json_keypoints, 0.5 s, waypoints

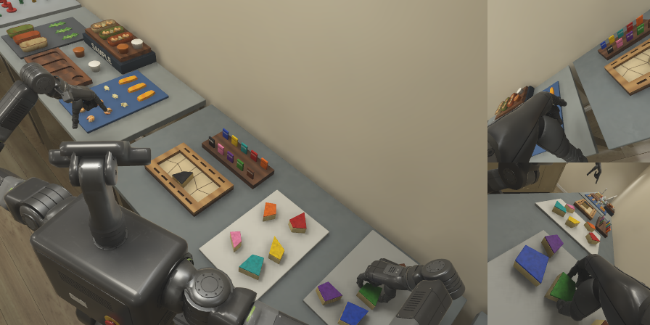R 339 -554 43, 0 0 -100, 22 98 0, 27, tips 15 17 124, 15 76 125, 6 43 72, -10 40 63, -21 39 57. L 391 462 179, 0 -1 -100, -98 18 0, 72, tips 15 12 123, 15 -106 124, 6 -43 74, -10 -40 66, -21 -39 60. Base. Camera -225 -393 986, 63 28 -73, 47 -88 6
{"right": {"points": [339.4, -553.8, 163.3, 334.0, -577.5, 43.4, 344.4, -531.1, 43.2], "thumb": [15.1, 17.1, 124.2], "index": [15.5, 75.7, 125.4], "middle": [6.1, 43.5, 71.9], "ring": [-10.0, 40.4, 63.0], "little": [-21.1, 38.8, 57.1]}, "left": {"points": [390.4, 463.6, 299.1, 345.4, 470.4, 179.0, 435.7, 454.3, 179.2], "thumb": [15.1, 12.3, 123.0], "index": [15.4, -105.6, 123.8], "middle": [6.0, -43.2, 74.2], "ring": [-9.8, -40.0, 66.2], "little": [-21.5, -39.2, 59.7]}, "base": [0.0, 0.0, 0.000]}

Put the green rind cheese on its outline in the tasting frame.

{"right": {"points": [343.2, -528.9, 205.6, 339.5, -545.2, 85.7, 346.6, -513.6, 85.5], "thumb": [15.8, 26.6, 123.2], "index": [16.5, 65.1, 124.3], "middle": [6.1, 43.5, 67.0], "ring": [-9.9, 40.9, 58.3], "little": [-20.9, 39.7, 52.9]}, "left": {"points": [391.2, 468.4, 298.7, 346.0, 476.2, 178.8, 436.1, 460.3, 178.7], "thumb": [15.0, 12.0, 123.1], "index": [15.5, -105.7, 124.1], "middle": [5.9, -43.0, 74.8], "ring": [-9.8, -40.3, 66.1], "little": [-21.3, -39.2, 59.7]}, "base": [-0.1, -0.2, 0.000]}
